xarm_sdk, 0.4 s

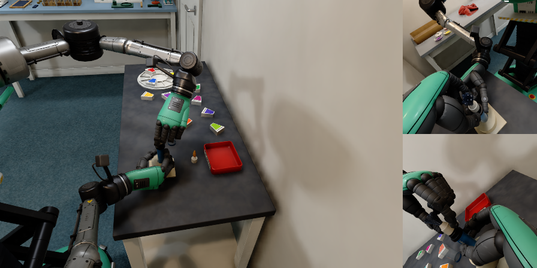R 480 163 879, 33 93 -14, 94 -34 -5, 16, tips 15 30 124, 25 60 126, 6 62 126, -10 43 55, -22 42 51. L 482 169 933, -26 6 -96, 32 95 -3, 17, tips 15 -24 124, 15 -70 125, 6 -44 74, -10 -41 66, -21 -39 60. Camera 485 -375 1409, 16 75 -65, 98 -17 4
right.set_servo_cartesian([479.7, 163.3, 878.9, -159.5, -81.5, 49.7])
right.set_gripper_position(141)
right.move_thumb(15.4, 30.0, 124.3)
right.move_index(24.5, 60.3, 125.8)
right.move_middle(6.1, 61.6, 125.9)
right.move_ring(-10.3, 42.7, 55.4)
right.move_little(-22.2, 42.2, 50.6)
left.set_servo_cartesian([482.4, 169.2, 933.2, -178.5, -15.7, 160.8])
left.set_gripper_position(153)
left.move_thumb(15.1, -24.4, 124.0)
left.move_index(15.4, -69.7, 125.1)
left.move_middle(6.2, -43.7, 74.1)
left.move_ring(-9.7, -40.5, 66.2)
left.move_little(-21.5, -39.0, 59.7)

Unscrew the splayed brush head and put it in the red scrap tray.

right.set_servo_cartesian([479.8, 163.0, 878.3, -159.6, -81.5, 49.8])
right.set_gripper_position(10)
right.move_thumb(17.9, 56.2, 114.2)
right.move_index(20.4, 42.4, 118.1)
right.move_middle(5.6, 51.8, 122.0)
right.move_ring(-10.6, 42.1, 55.7)
right.move_little(-21.6, 41.7, 51.1)
left.set_servo_cartesian([480.4, 169.0, 933.8, -178.8, -16.6, 106.6])
left.move_thumb(14.8, -25.0, 124.2)
left.move_index(15.3, -69.4, 125.1)
left.move_middle(6.2, -43.9, 74.2)
left.move_ring(-9.8, -40.6, 66.3)
left.move_little(-20.8, -38.9, 59.2)
